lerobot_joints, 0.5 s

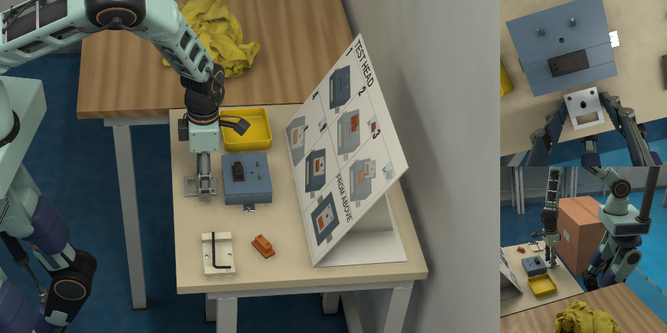R joints 10 52 36 116 -59 33 -124, 431 147 821, 0 0 -100, 23 -97 0, 66. Torso joints 411. Base. Camera 663 -1117 2082, -8 72 -69, 99 13 3
{"j1.pos": 10.0, "j2.pos": 52.1, "j3.pos": 36.3, "j4.pos": 115.6, "j5.pos": -59.0, "j6.pos": 33.3, "j7.pos": -124.4, "grip.pos": 48, "t1.pos": 410.6, "forward.pos": 0.0, "left.pos": 0.0, "turn_left.pos": 0.0}

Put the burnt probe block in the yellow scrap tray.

{"j1.pos": 12.4, "j2.pos": 49.3, "j3.pos": 39.8, "j4.pos": 115.8, "j5.pos": -55.4, "j6.pos": 36.4, "j7.pos": -127.4, "grip.pos": 49, "t1.pos": 410.6, "forward.pos": -0.1, "left.pos": -0.2, "turn_left.pos": 0.0}
